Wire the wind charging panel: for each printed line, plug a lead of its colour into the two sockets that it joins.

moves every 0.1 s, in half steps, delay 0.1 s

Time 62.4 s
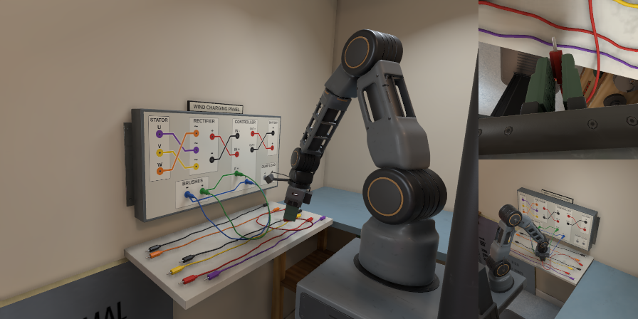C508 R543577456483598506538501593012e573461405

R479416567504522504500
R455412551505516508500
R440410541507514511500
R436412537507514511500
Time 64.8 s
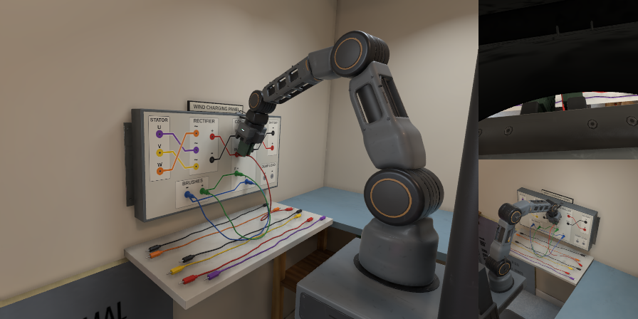C508 R502530484470591528568500573012e566462405

R482500518
R482498518
R482500518504500504500
hold
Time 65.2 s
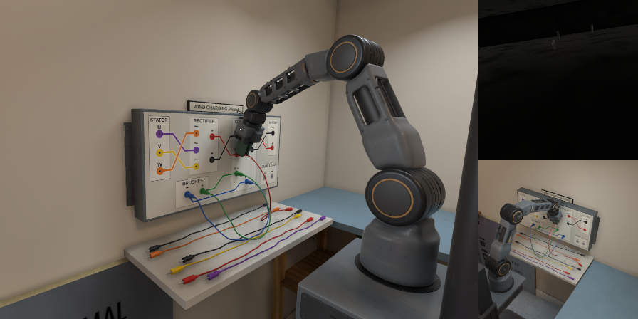C508 R500530486471592526568500573013e564464407

hold
hold
R496500504
R502500498
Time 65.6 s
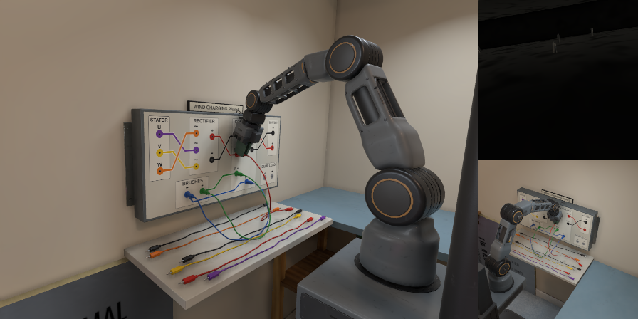C508 R500530486471592527568500573012e564464408

hold
R502498498
R502498498
hold
R502498498500500500515
R502498500
R500498500
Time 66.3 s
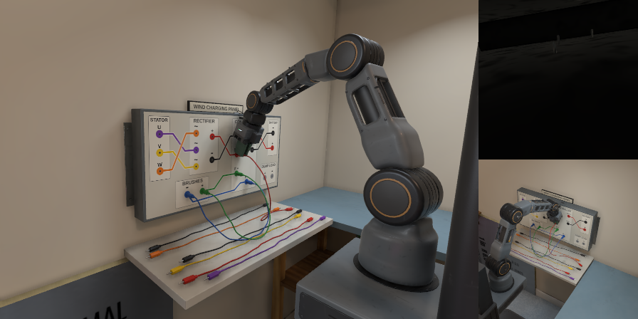C508 R500530486470591528568500573012e565463406

hold
hold
hold
hold
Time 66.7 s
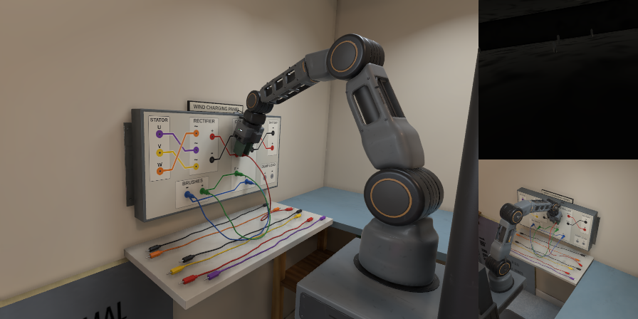C508 R500530486470591528568500573027e565463406

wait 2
R506506495500502500493
R509510491500504502473
R507508493
hold
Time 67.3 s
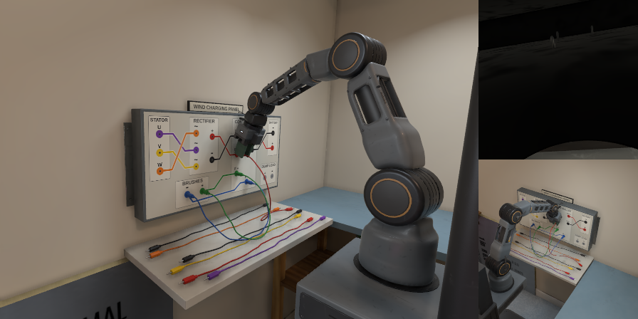C508 R501531485469591529570501572014e566463405

hold
hold
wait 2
R493500507
R487500513
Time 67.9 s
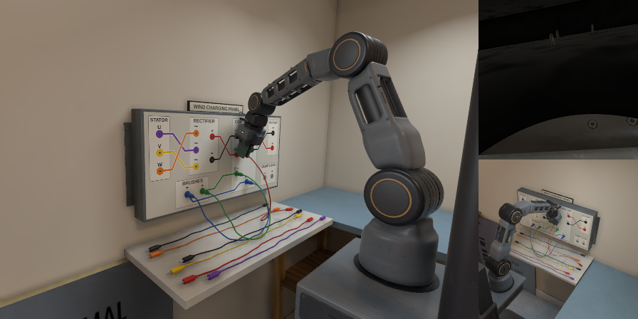C508 R501531485470591529570501572012e565463406

R482500518502500500500
R482502520
hold
R484500518
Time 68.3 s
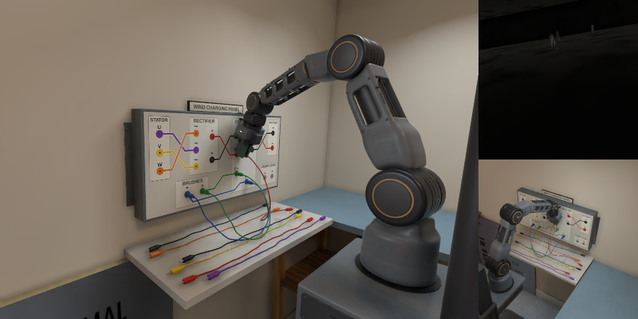C508 R501531486471592528569500572012e564464407

hold
hold
R495500509
R502500500
R504500500
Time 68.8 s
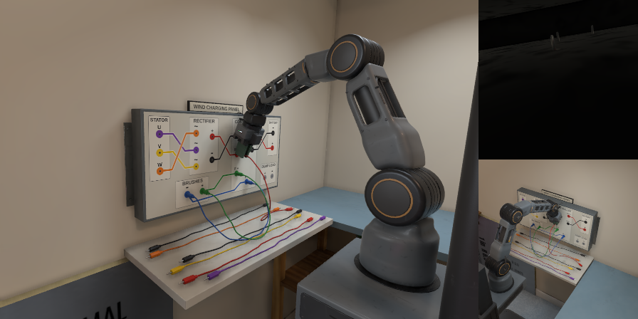C508 R501531486471591528569500572012e564463407

hold
hold
R502500500500500500515
R500500502
hold
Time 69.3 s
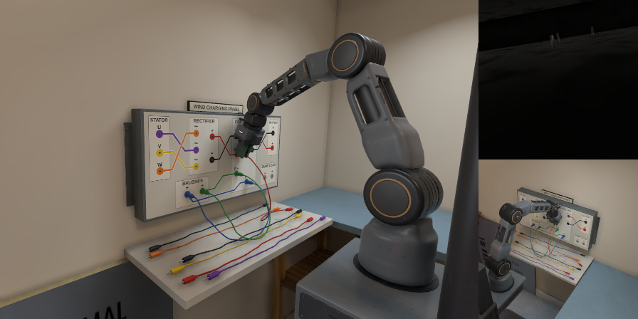C508 R501531486470591529569500572012e565463406

hold
hold
hold
hold
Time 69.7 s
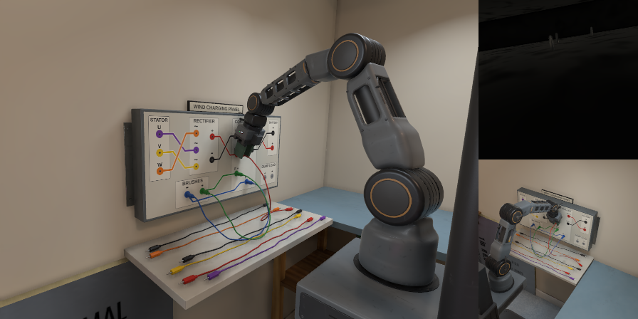C508 R501531486470591529569500572027e565463406

hold
R511474493500502500500
R527450487500506500495
R548450495500518500500
R564470511500532500494
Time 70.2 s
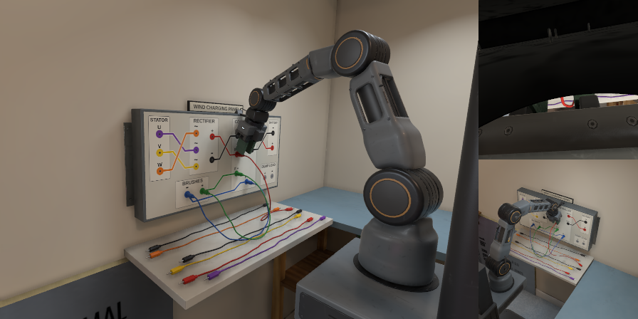C508 R503526485470591530571500571027e567461403

R571494521500538500500
R573512524500540498497
R571526527500540498500
R569536529498540500500
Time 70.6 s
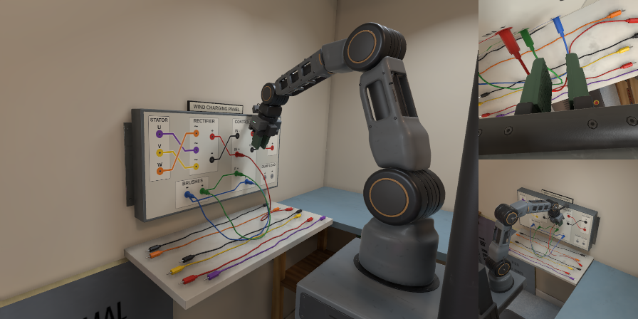C508 R518524488479591536586500550020e572459400

R569542529500538500500
R569548529500538498500
R565552529500540498500
R561554528500540500500
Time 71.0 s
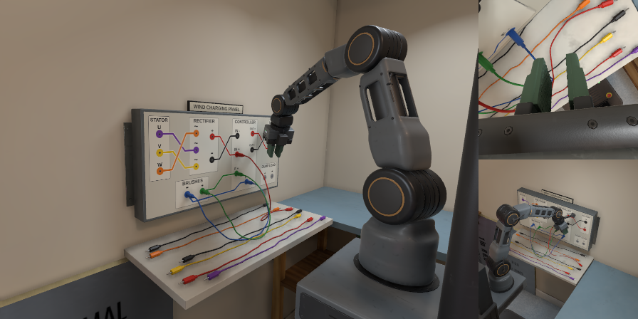C508 R534534495492591540598500520020e573460404

R555558526500540500500
R549560527500538500500
R543564526500538500500
R541566524502540500500
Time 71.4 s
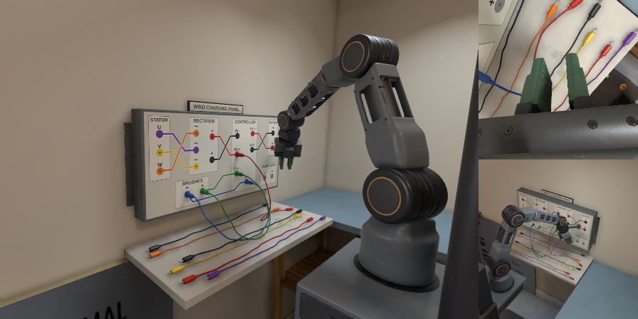C508 R545545500502591541600500494020e573463409

R535568522502540500500
R531572523502540500500
R529574523502540500500
R526574521502540500500
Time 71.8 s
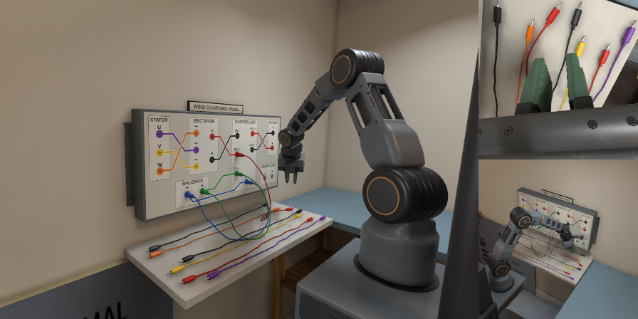C508 R553562506516591538592500462020e569470422

R524574520500538500500
R522574520500538500500
R520566518502534500500
R518552514502528500500
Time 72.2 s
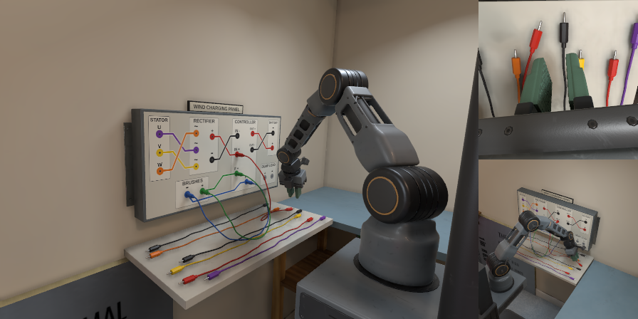C508 R558576510525591533580500440020e567477431

R511528507
R504510502500504500500
hold
hold
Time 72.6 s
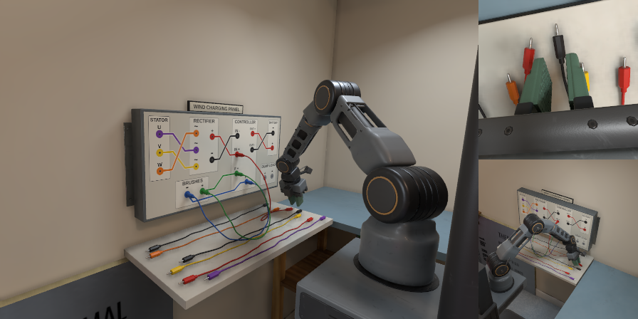C508 R560583512529591530572500430020e566482436

R505516506500502500500
R511530509500504500500
R511538507
R507532505
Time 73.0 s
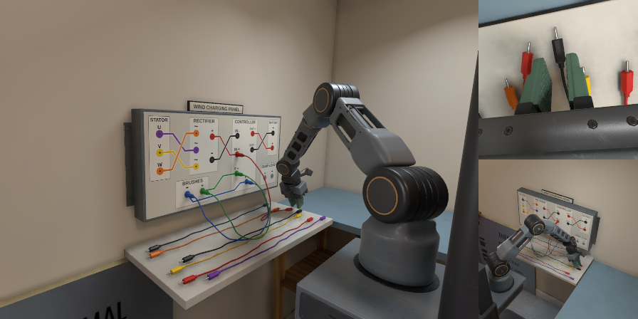C508 R561587513530591530570500429020e566485438

R502526504
R502522502
hold
R500504500
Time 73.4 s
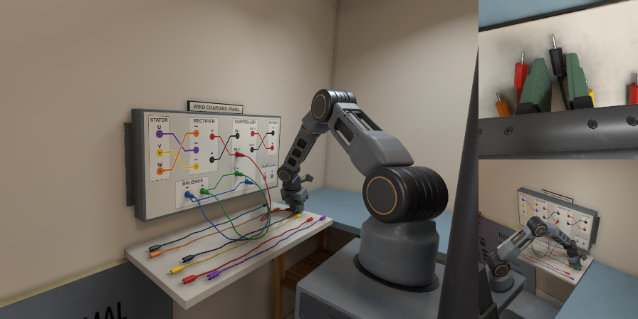C508 R562593514530591530570500429020e566488441

R500504500500502500480
hold
hold
hold
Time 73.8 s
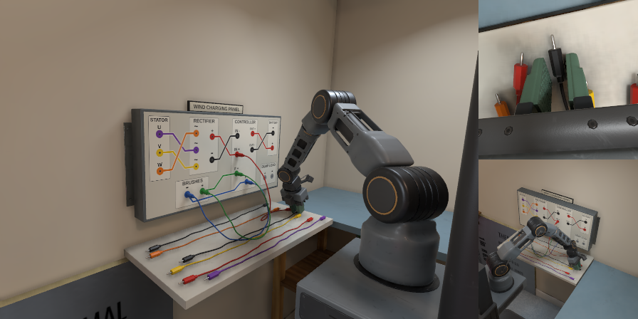C508 R562593514530591530570501428020e566488441

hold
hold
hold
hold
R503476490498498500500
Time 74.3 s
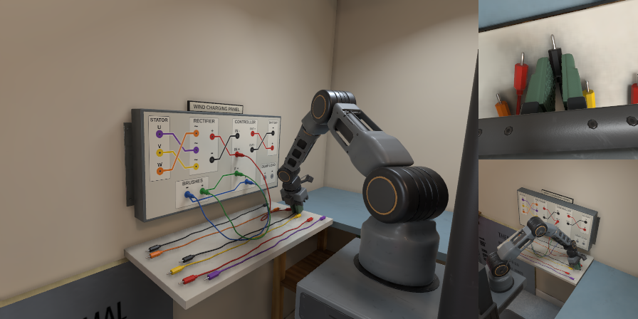C508 R562593514530591530570501428012e566488441

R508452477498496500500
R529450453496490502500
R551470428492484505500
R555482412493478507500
